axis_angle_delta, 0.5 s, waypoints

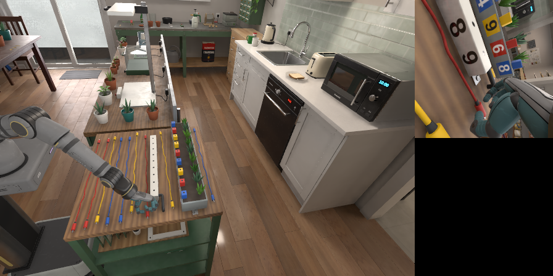R 610 -268 808, 0 -40 -92, 100 0 0, 12, tips 14 22 91, 14 57 91, 5 36 62. Base. Camera 696 -763 1595, 22 75 -63, 97 -24 6

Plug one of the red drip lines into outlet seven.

position: 0.0 -0.1 -0.7; rotation: -0.37 -0.91 0.19 0.1; gripper: 1.2; thumb: 0.0 0.0 0.0; index: 0.0 0.0 0.0; middle: 0.0 0.0 0.0
base: 0.0 0.0 0.0
